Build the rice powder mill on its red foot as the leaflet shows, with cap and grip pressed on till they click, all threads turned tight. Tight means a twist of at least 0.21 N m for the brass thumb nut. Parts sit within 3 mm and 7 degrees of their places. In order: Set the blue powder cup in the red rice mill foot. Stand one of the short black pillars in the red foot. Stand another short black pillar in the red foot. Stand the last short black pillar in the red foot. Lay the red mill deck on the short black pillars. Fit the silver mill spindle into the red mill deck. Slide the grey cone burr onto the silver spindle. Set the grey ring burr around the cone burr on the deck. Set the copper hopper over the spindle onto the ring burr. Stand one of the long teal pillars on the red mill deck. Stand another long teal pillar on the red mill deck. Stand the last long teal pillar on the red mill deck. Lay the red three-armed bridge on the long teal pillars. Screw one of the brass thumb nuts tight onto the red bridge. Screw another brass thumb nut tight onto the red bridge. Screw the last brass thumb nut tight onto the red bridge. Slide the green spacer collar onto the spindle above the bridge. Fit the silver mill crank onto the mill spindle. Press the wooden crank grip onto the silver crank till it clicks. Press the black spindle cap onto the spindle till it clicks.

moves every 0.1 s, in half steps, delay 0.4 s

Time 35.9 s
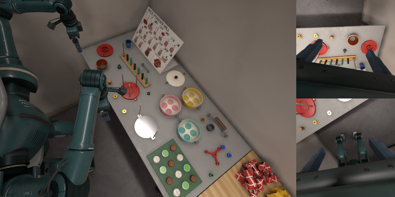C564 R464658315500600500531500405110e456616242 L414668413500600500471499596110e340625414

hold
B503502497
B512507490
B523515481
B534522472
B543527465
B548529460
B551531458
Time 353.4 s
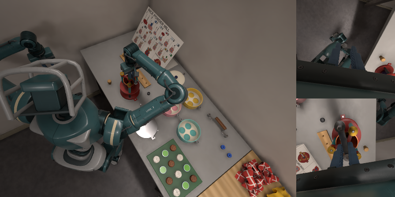C564 R489697382500600499417500444013e538640326 L369699390499600501584500554025e303670366

R500514502
R500514500
R500514498
R500514500
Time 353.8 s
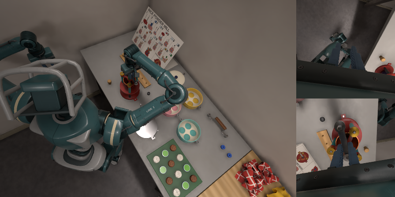C564 R489700383500600500418500443013e539641327 L369699390499600501584500554025e303670366

R500514500
R500514500
R500512500e496496503
hold
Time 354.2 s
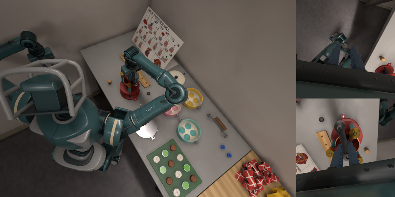C564 R489703383500600500418500443013e540642327 L369699390499600501584500554025e303670366

R500502500
hold
hold
R500500500500500500513
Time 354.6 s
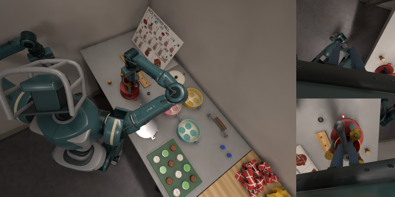C564 R489705383500600500418500443013e539642328 L369699390499600501584500554025e303670366

hold
hold
hold
R500496500
R500476500
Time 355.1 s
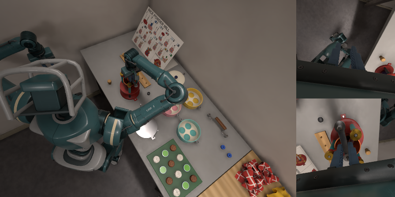C564 R489706383500600500418500443022e540642328 L369699390499600501584500554025e303670366

R498454500500500500523
R488438504500496500500
R475438510500492498500
R453460522500484498500
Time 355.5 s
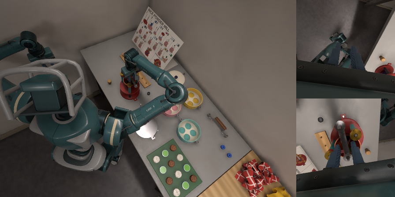C564 R489705383500600500418500443026e539641327 L369699390499600501584500554025e303670366

R430488532500476500500e449476551
R415508540498470500500e439480562
R411518541500468500500e436490569
R411528541500468500500e438500569
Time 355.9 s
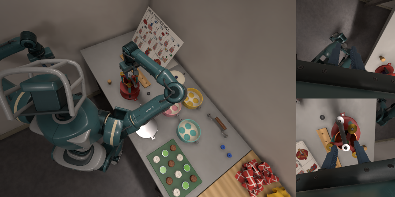C564 R486692384501600500420501440049e534637330 L369699390499600501584500554025e303670366

R413538540500470502500e438508567
R421552537500474502500
R432566531502476500500
R447580523502482500500
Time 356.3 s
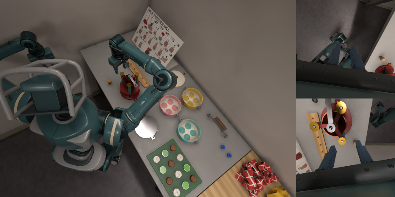C564 R468694392501600500435500424049e521634344 L369699390499600501584500554025e303670366

R462590516500488502500
R481598509500492502500
R493602505e489536530 L500500500
R498600502
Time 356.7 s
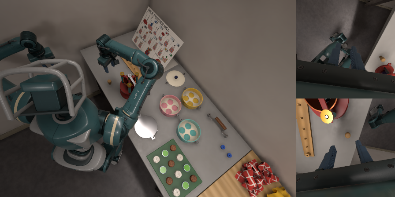C564 R452707400501600500451500413049e509639357 L369699390499600501584500554025e303670366

R500592500
R500572498
R502548500
R500524500
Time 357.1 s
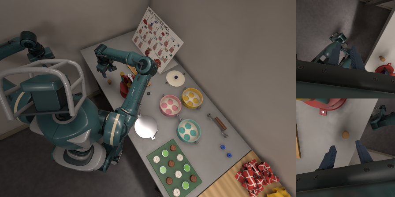C564 R447728402500600500455500411049e506648365 L369699390499600501584500554025e303670366

hold
hold
hold
R500514502
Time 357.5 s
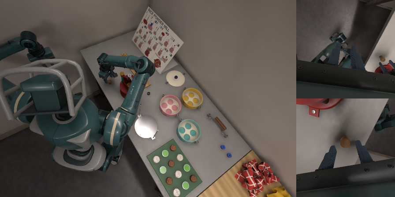C564 R447742402500600500455500411049e505653368 L369699390499600501584500554025e303670366

R500530502
R500536500
R500530500
R500518500
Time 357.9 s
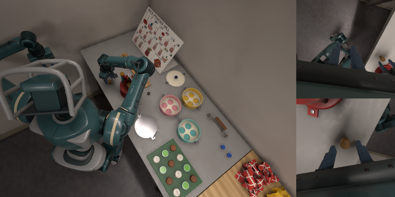C564 R447743402500600500455500411049e505654368 L369699390499600501584500554025e303670366

hold
hold
R500500500500500500460
R500500500500500500460
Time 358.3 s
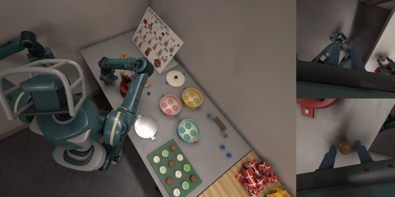C564 R447749402500600500455500411049e504657370 L369699390499600501584500554025e303670366

R500500500500500500460
R500500500500500500461
hold
hold
hold
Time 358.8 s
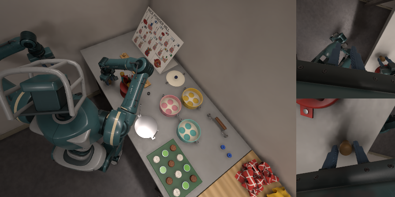C564 R447749402500600500455500411030e504657370 L369699390499600501584500554025e303670366

hold
R500472500
R500442500
R500414500e508452474
R500400500
R502390500
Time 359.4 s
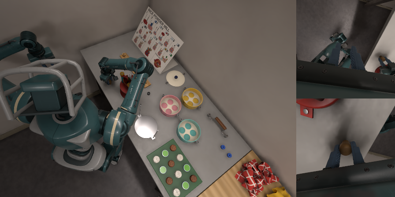C564 R447749402500600500455500411027e504656369 L369699390499600501584500554025e303670366

R506388497
R515390490
R525396482
R544406473e538462447
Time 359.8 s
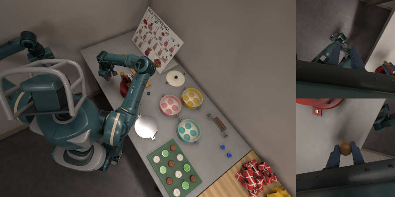C564 R447730402500600500455500411027e507646363 L369699390499600501584500554025e303670366

R559418464
R574434454
R583450448
R590464445
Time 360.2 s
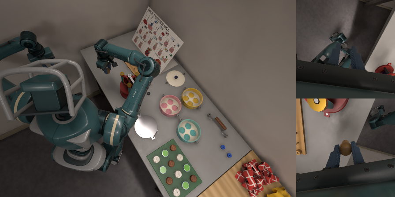C564 R452706399500600500455500411027e513638354 L369699390499600501584500554025e303670366

R592474445e570512422
R594478442e568518418
R592480443e564528421
R583488450e555534428
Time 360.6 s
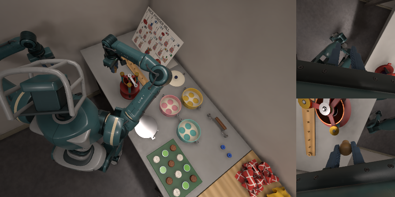C564 R468693389500600501455501411027e528636339 L369699390499600501584500554025e303670366

R570500458e543536442
R545518475e529530465
R520530489
R506524497
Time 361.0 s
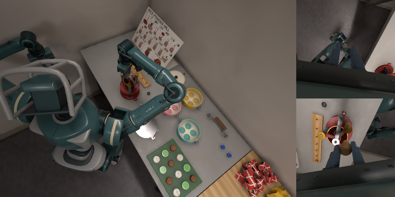C564 R488688377500600501455501411027e542642322 L369699390499600501584500554025e303670366

hold
hold
R500500500
hold
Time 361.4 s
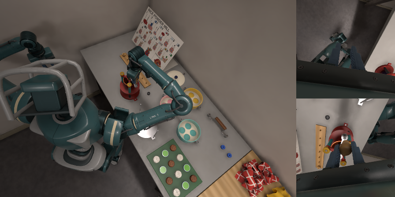C564 R496692372501600500455500411027e546647317 L369699390499600501584500554025e303670366

R502502500505500503500
R504502499509500507500
R506502499509500509500
R504504499507500507500
R502510500505500505500
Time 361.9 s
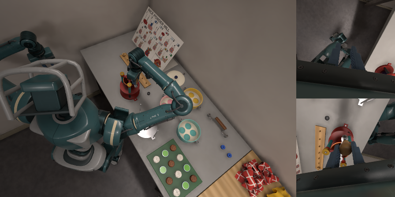C564 R496693372501600500455501411027e547647317 L369699390499600501584500554025e303670366

R500516502
R500518502500500500500
R500518500
R500516500
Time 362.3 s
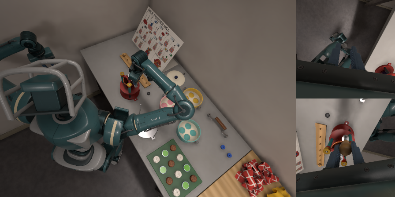C564 R497693372495600507454504411027e549651313 L369699390499600501584500554025e303670366

R500514500
R498514500
R498516500
R500516500507500505500
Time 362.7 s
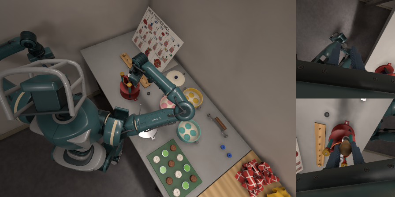C564 R497697372495600507455504411027e550653313 L369699390499600501584500554025e303670366

R502518500514500510500
R502520498516500512500
R500524500516500512500
R498528500514500510500
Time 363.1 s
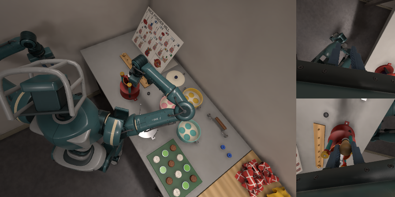C564 R497700372495600508454504411027e551655313 L369699390499600501584500554025e303670366

R496530503509500509500
hold
hold
R498524502
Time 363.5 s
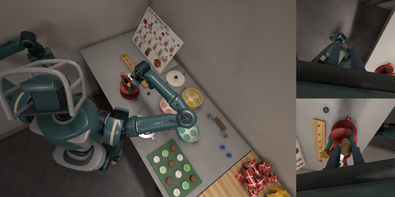C564 R497703372487597521454512412027e554663305 L369699390499600501584500554025e303670366

hold
hold
R498508502493500497500
R498494502491500493500
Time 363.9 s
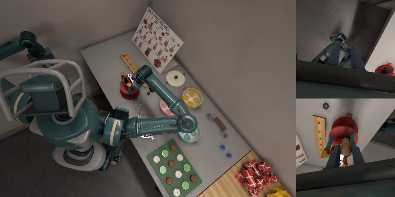C564 R497704372485596524453515413027e555664304 L369699390499600501584500554025e303670366

R498490502486500490500e484458529
R499490504484500488500
R498494502489500492500
hold
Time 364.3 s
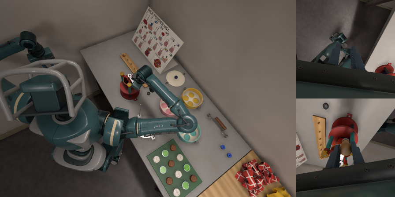C564 R497703372486596522453513413027e554662306 L369699390499600501584500554025e303670366

hold
hold
R500500500498500500512
hold
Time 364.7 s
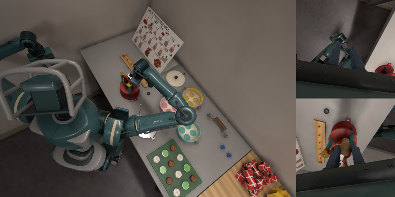C564 R497701372492599514454509412027e552656310 L369699390499600501584500554025e303670366

hold
hold
R500496500
R500474500
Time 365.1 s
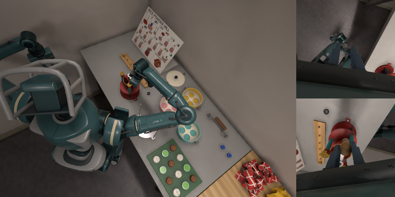C564 R497701372491599513454508412031e552656310 L369699390499600501584500554025e303670366

R502450502500500500503
R507438503500506498500
R515442508498514498500
R533462517494532499500
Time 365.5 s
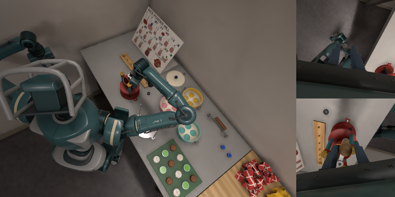C564 R497700372492599513454508412039e551655310 L369699390499600501584500554025e303670366

R551484526489548498500e493486505
R564496532488560498500e493486507
R568502534487564496500e494490511
R566524532487564496500e496498515
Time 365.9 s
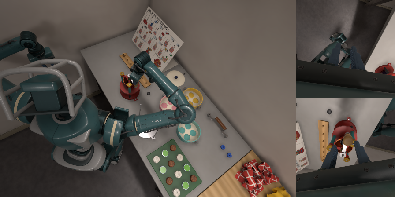C564 R499688373493599512447507415042e550652311 L369699390499600501584500554025e303670366

R559550529489558496500
R542578520493540497500
R522600511496520499500
R507610505498508500500
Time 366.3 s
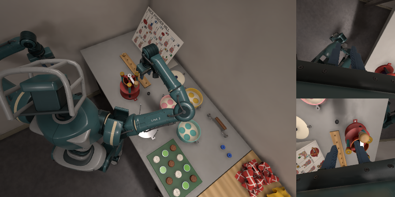C564 R513688380499600505416502446042e548650313 L369699390499600501584500554025e303670366

R500612502e517550507
R498612500e517556507
R500612500e513552508
R500610500
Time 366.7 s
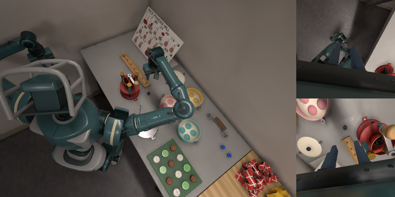C564 R521706383501600499405500469042e551656316 L369699390499600501584500554025e303670366

R498602498e506542513
R498580498e506536509
R500556500
R500528500
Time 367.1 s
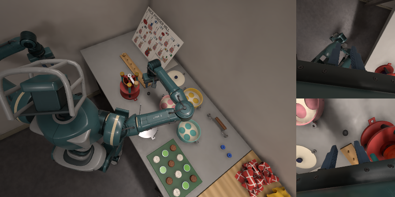C564 R521730383501600499405500469042e554667318 L369699390499600501584500554025e303670366

R500510500
hold
hold
R502514500
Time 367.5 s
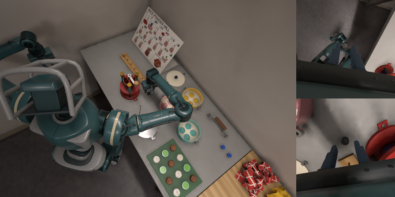C564 R520746383501600499405501469042e554672320 L369699390499600501584500554025e303670366

R502530500
R502536500
R502530500
R500518500
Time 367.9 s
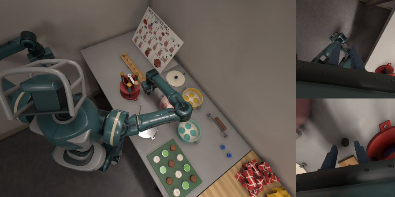C564 R521747383501600500405501469042e554673320 L369699390499600501584500554025e303670366

hold
hold
R500500500500500500460
R500500500500500500460
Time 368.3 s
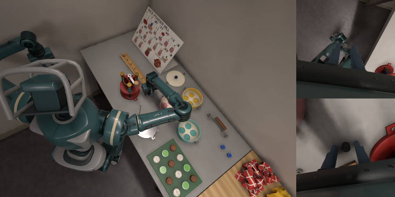C564 R521753383501600500405501469042e554675321 L369699390499600501584500554025e303670366

R500500500500500500464
hold
hold
hold
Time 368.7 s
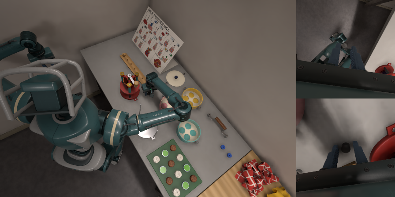C564 R521754383501600500405501469027e554675321 L369699390499600501584500554025e303670366

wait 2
R500474500
R500444500
R498416500500498500500
R496400501500496500500e498468486
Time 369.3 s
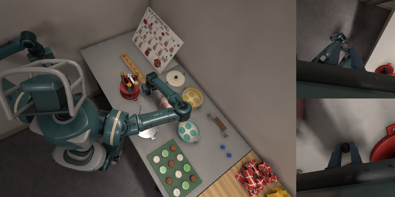C564 R521754383501600500405501469021e554675321 L369699390499600501584500554025e303670366

R490392502498490500500e495462493
R482392503498482500500e492464501
R472394502500474500500e489466510
R462398504500464500500e485460519
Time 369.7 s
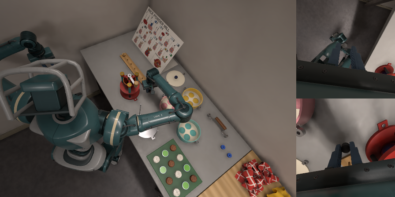C564 R520737383501600500405501468021e554670318 L369699390499600501584500554025e303670366

R450402506500454500500e478454528
R442406507500446500500e473452533
R434412507500440500500
R431418509500436500500
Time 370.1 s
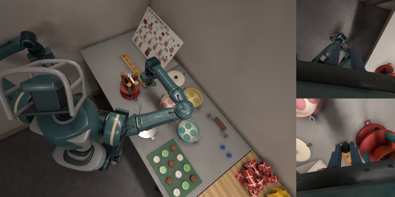C564 R515714384501600500413500451021e552662319 L369699390499600501584500554025e303670366

R431428509500434500500
R435444509500438500500
R448484506500450500500
R464522504500466500500e489498520
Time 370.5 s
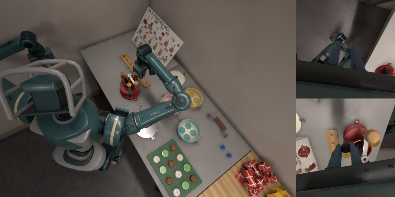C564 R501695386501600500442501418021e546652327 L369699390499600501584500554025e303670366

R482542501500482502500e500508510
R494542501e505512505
R498528500500498500500
R500510500500500500500
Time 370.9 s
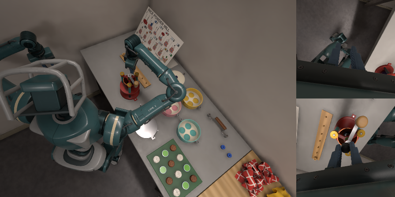C564 R490690387501600500476501403021e540649334 L369699390499600501584500554025e303670366

hold
hold
R490504502
R483508505
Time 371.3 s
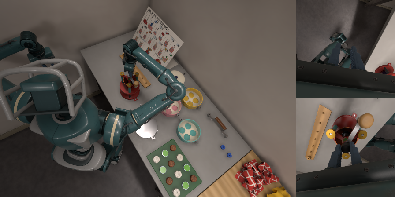C564 R489696387501600500479500402021e541650335 L369699390499600501584500554025e303670366

R485512505
R494514501
R500514500
R502512500
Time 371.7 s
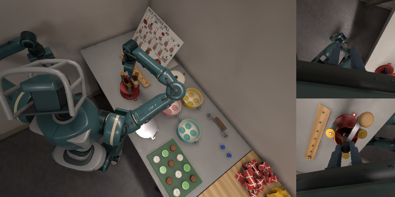C564 R487697388501600500479500402021e540650336 L369699390499600501584500554025e303670366

R500510500
R500510500
hold
R500502500
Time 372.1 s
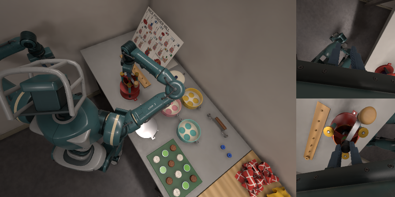C564 R486700388501600500479501402021e541651337 L369699390499600501584500554025e303670366

hold
hold
R500508500
R500516500
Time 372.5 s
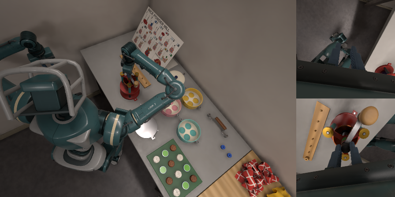C564 R486701388501600500479501402021e541652337 L369699390499600501584500554025e303670366

R500520500
R502524498
R502524498
hold
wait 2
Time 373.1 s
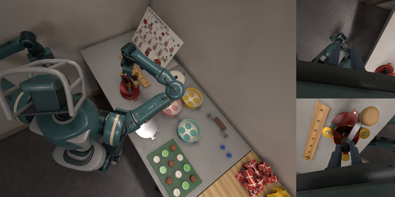C564 R486702388500600502479502402021e541652337 L369699390499600501584500554025e303670366

hold
R502512500498502500500
R500504500500506500500
R498502502
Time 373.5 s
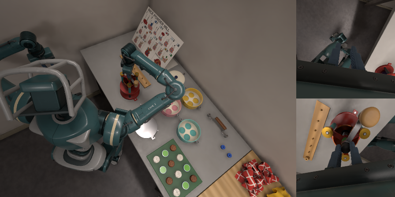C564 R486702388500600502479502402021e541652337 L369699390499600501584500554025e303670366

R497502505
hold
R499502504
hold
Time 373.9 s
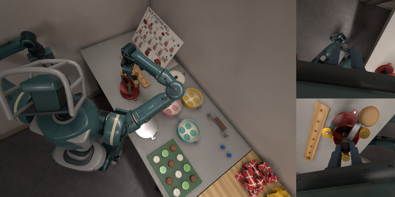C564 R486702388500600502476502403021e541652337 L369699390499600501584500554025e303670366

hold
R500500500500500500500
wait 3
R500500502500500500511
hold
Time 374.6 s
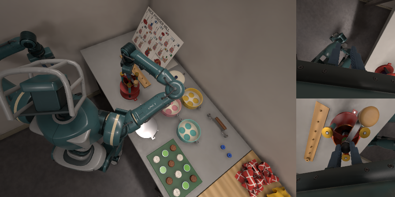C564 R486702388501600501476501403021e541652338 L369699390499600501584500554025e303670366

hold
hold
R500494500
R498474500
